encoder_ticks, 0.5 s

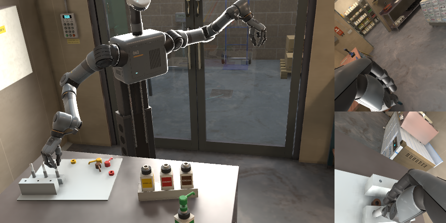R joints -51 33 22 116 11 -56 67, 209 -623 983, 0 0 -100, 35 -94 0, 5, tips 17 34 124, 24 54 126, 6 55 126, -13 40 67. L joints -25 81 54 118 74 -91 37, 426 538 1379, 0 0 -100, -90 -44 0, 5, tips 17 -36 124, 24 -57 125, 6 -57 125, -13 -40 67. Torso joints 855. Base. Camera 1709 -929 1906, -76 49 -43, 57 82 -7
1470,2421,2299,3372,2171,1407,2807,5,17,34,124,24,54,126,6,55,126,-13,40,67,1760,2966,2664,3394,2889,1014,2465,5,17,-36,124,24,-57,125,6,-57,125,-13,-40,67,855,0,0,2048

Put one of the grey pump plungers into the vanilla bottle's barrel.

1459,2426,2315,3395,2188,1391,2802,0,20,57,115,23,43,120,6,46,119,-13,40,62,1760,2965,2664,3394,2889,1014,2465,5,17,-36,124,24,-57,125,6,-58,125,-13,-41,67,855,0,0,2048
